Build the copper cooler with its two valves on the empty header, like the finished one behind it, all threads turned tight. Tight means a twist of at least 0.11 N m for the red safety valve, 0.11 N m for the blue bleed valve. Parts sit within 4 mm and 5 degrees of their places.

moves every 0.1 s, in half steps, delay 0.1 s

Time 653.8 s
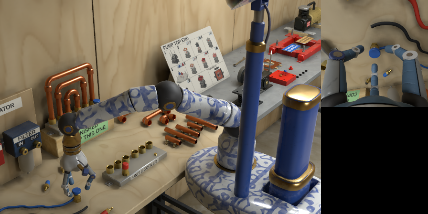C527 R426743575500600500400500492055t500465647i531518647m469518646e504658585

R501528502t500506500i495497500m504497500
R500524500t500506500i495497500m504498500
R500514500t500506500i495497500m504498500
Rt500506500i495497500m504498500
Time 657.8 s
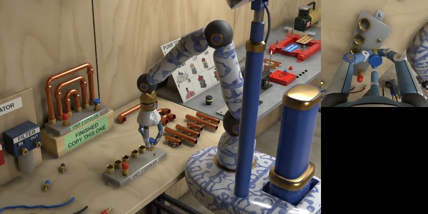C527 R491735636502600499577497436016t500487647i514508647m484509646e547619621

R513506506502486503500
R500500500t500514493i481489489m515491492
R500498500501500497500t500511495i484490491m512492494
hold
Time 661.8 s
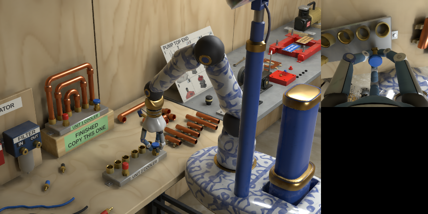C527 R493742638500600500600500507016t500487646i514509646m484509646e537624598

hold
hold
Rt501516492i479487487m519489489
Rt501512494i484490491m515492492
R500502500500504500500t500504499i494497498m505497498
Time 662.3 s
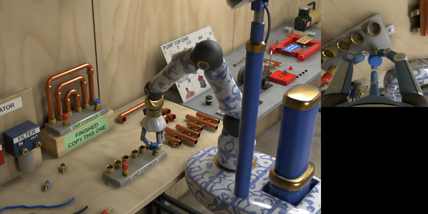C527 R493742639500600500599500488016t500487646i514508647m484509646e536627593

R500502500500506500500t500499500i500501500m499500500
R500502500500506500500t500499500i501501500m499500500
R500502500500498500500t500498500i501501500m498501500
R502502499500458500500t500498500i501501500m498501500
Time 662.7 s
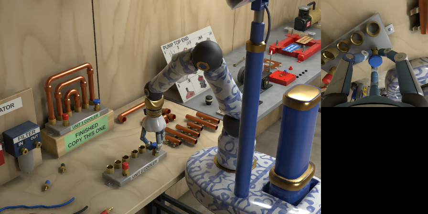C527 R493742639500600500599500485020t500485647i516509647m482510646e535627593

R502500499500414500500t500493500i504503500m495503500
R500498500500396500500t500491499i506503499m495503500
R498500501500394500500i505502499m497502500
R498500501500392500500t500497500m500500501
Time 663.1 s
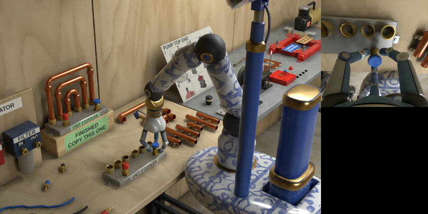C527 R493742638500600500588500548032t500477646i520512647m477513646e539624600

R500498500500392500500i501500500m502499500
R500498500500394500500m502499500
R501500502500392500500
R500500500500394500500
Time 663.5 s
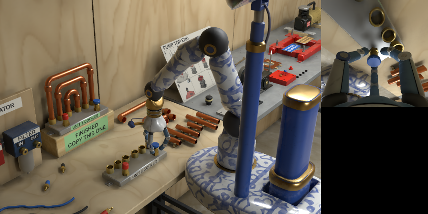C527 R493742638500600500524500597033t500476647i522512646m479512646e542621608

R500500500499394498500
R500500500501392497500
R500500500500392500500e504498509
R500498500500392500500
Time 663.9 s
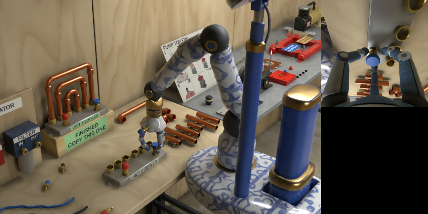C527 R493742639500600500444500583033t500476647i522512646m479512646e543620613

R500498500500394500500
R500500500500394500500
R501500502500394500500
R500500500502392499500
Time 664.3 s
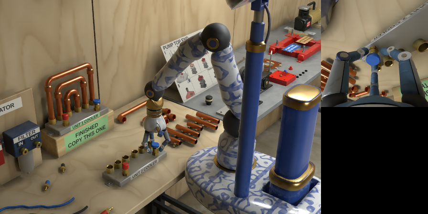C527 R493742638500600500401500515033t500476647i522512646m479512646e544620616

R500500500502392499500
R500500500499392498500
R500500500499392498500
R500500500500392500500
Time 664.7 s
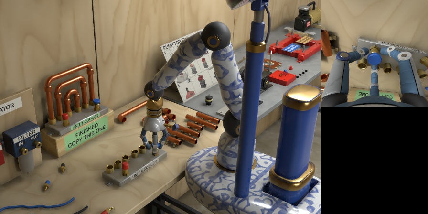C527 R493742639500600500423500437033t500476647i522512646m479512646e545620618

R500498500500392500500
R500498500500392500500
R500500500500392500500
R500500500500394500500e500498500
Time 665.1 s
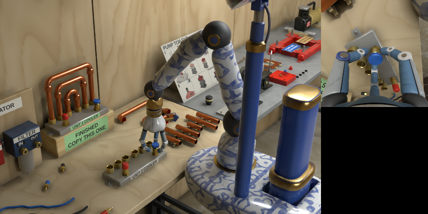C527 R493742638500600500495500400033t500476647i522512646m479512646e545620620

R500500500500394500500
R500500500502390499500
R500500500501400502500
R500500500500440500500
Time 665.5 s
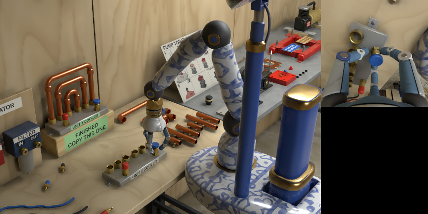C527 R493742638500600500570500429033t500476647i522512646m479512646e545619621

R500500500500480500500
R500500500
hold
hold
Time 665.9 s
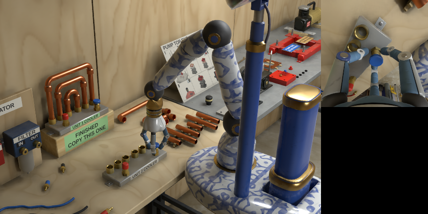C527 R493742638500600500582500442033t500476647i522512646m479512646e546619622

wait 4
R503500498500498500500t500505500i496498500m504498500
R506498498500494500500
R504496499500492500500t500505500i496498500m504498500
R503498501500494500500t500505500i496498500m504498500
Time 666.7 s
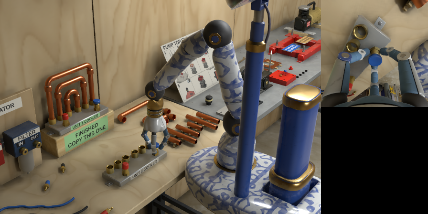C527 R494742638500600500583500444027t500479647i519511646m481511646e546619622

R500500500500494500500t500505500i496498500m504498500
R500500500500502500500t500501500i496498500m504498500
R502500499500542500500i496497500m499500500
R502500499500584500500t500505498i496498498m504497498
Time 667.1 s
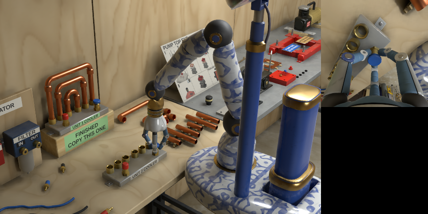C527 R494742638500600500584500446020t500482647i516509647m484510647e547619622

R500500500500602500500t500513495i489494494m512492494
R500500500500606500500t500518491i483491489m519488489
R500500500500604500500t500518490i481490488m520487487
R500498500498604501500t500517491
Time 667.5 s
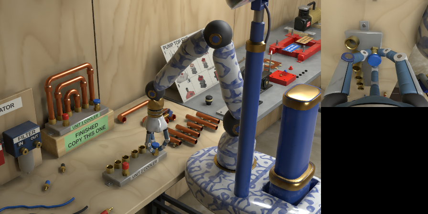C527 R494742638500600500527500404017t500484647i514508646m486510646e546619621

R500498500498604501500
R500498500500606500500i481491489m518486488e496500486
R500498500500604500500
R500498500500604500500
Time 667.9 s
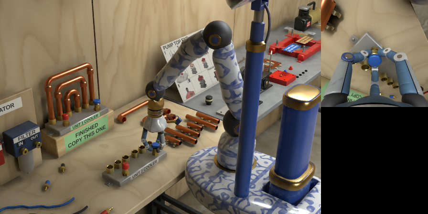C527 R494742638500600500449500414017t500484646i514508646m486510646e546619619

R500498500500606500500
R500498500500606500500
R501498502498604501500
R501498502498604501500m518485488
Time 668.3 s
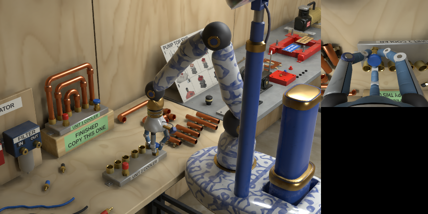C527 R494742638500600500402500478017t500484646i514508646m486510646e545619617

R501498502500604500500
R501498502500606500500
R501498502500606500500e496502483
R501498502500606500500m517484488
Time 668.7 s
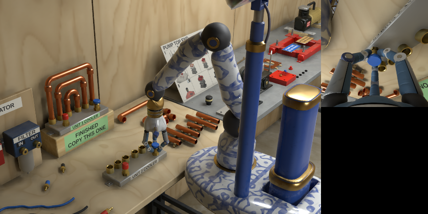C527 R494742638500600500416500555017t500484646i514508646m486510646e544620616

R501498502501604502500
R503498501501604502500
R503498501500604500500
R503498501500606500500
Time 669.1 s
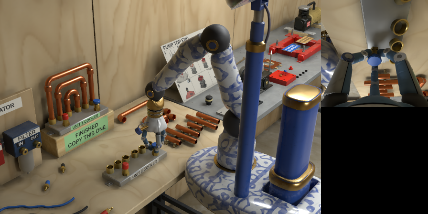C527 R494742638500600500482500598017t500484646i514508646m486509646e544620612

R503498501500606500500e494504476
R503498501500604500500
R503500501500606500500i481492489m517484488
R503498501500604500500
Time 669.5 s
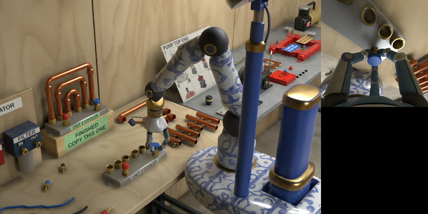C527 R493742638500600500560500580017t500484646i514508646m486509646e542621608

R503498501500604500500
R503500498500606500500e487514458
R503500498500606500500
R502498499500604500500
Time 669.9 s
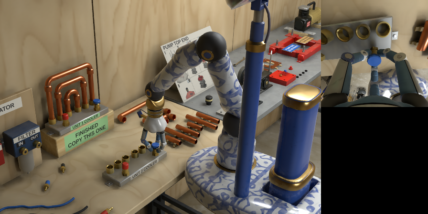C527 R494742638500600500599500512017t500484647i514508646m485508646e539623601

R502500499500604500500e477526443
R503500498502598499500e465544420
R502498499500560500500e472538439
R502498499500520500500
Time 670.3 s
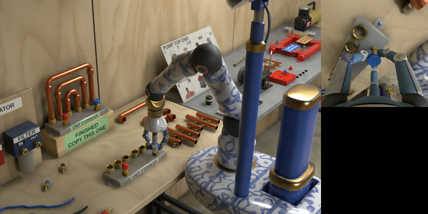C527 R494742638500600500578500438017t500483647i513508646m485508646e534630587

hold
hold
R502498499500502500500t500509496i491496495m510492494
R502498499500504500500t500501500i499500500m501500500e493512486
